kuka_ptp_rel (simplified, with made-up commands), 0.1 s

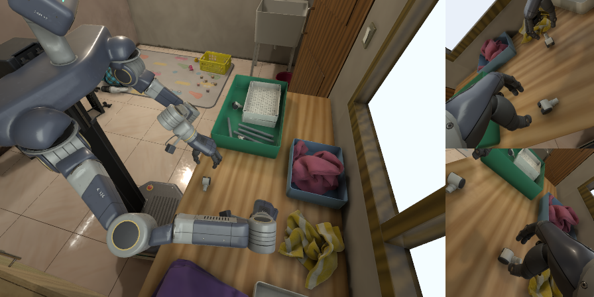R joints 31 77 -72 36 104 -80 -77, 635 -227 85, 0 0 -100, 23 97 0, 51, tips 15 14 125, 23 80 126, 7 81 126, -10 40 66, -22 40 60. L joints -1 46 -57 107 9 -111 58, 429 -37 124, 0 1 -100, -100 7 0, 52, tips 15 -13 125, 24 -80 126, 6 -80 125, -10 -40 66, -21 -39 59. Torso joints 572. Base. Camera 547 -509 788, -7 64 -76, 99 12 1

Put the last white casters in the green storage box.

R: PTP_REL {A1 -0.06, A2 0.01, A3 0.00, A4 -0.09, A5 0.01, A6 0.00, A7 -0.03}
R: GRIP(51.2)
L: PTP_REL {A1 -0.44, A2 -0.95, A3 -0.41, A4 -1.24, A5 -0.77, A6 0.80, A7 0.89}
